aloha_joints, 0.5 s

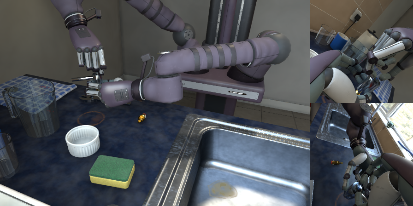R joints 49 35 63 77 -21 67 -54, 633 -333 153, -1 1 -100, 50 87 0, 8, tips 16 24 121, 16 60 123, 7 35 77, -9 32 68, -22 32 61. L joints -1 78 58 61 1 27 4, 635 -327 123, -49 -84 -23, -87 50 1, 24, tips 14 -22 139, 23 -60 141, 6 -61 140, -9 -37 58, -23 -35 52. Torso joints 499. Camera 1180 80 433, -81 -31 -50, -37 93 1
[-0.018, 1.353, 1.010, 1.067, 0.016, 0.468, 0.072, 0.21, 0.014, -0.022, 0.139, 0.023, -0.060, 0.141, 0.006, -0.061, 0.140, -0.009, -0.037, 0.058, -0.023, -0.035, 0.052, 0.854, 0.614, 1.093, 1.337, -0.361, 1.169, -0.949, 0.07, 0.016, 0.024, 0.121, 0.016, 0.060, 0.123, 0.007, 0.035, 0.077, -0.009, 0.032, 0.068, -0.022, 0.032, 0.061, 0.499]

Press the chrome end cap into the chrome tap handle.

[-0.017, 1.353, 1.011, 1.067, 0.016, 0.468, 0.072, 0.08, 0.017, -0.052, 0.130, 0.021, -0.043, 0.134, 0.006, -0.047, 0.134, -0.009, -0.037, 0.058, -0.023, -0.035, 0.052, 0.850, 0.609, 1.096, 1.322, -0.359, 1.185, -0.947, 0.07, 0.016, 0.024, 0.122, 0.016, 0.060, 0.123, 0.007, 0.035, 0.079, -0.009, 0.032, 0.069, -0.022, 0.032, 0.062, 0.499]
